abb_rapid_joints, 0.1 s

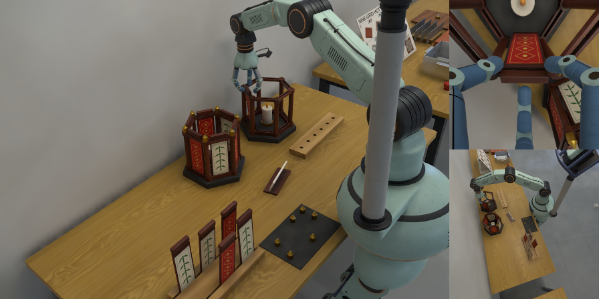R joints 15 56 56 -1 66 -134, 635 -176 210, -4 -3 -100, -49 87 -1, 47, tips 0 -36 147, 31 18 147, -19 12 147. Torso joints 321. Base. Camera -372 1038 1069, 55 -59 -59, -75 -66 -4
MoveAbsJ [14.7,56.1,55.5,-1.1,66.2,-133.7], vmax, fine, tool0;
g_MoveTo 46.6;
Set_thumb [0.0,-36.0,147.0];
Set_index [30.6,17.8,146.9];
Set_middle [-19.3,11.7,146.6];
Set_torso [321.4];
Set_base [0.0,0.0,0.0];

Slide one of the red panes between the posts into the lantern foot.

MoveAbsJ [14.5,57.2,54.1,-2.0,67.4,-133.5], vmax, fine, tool0;
g_MoveTo 46.5;
Set_index [30.3,17.8,147.3];
Set_middle [-19.2,11.6,146.6];
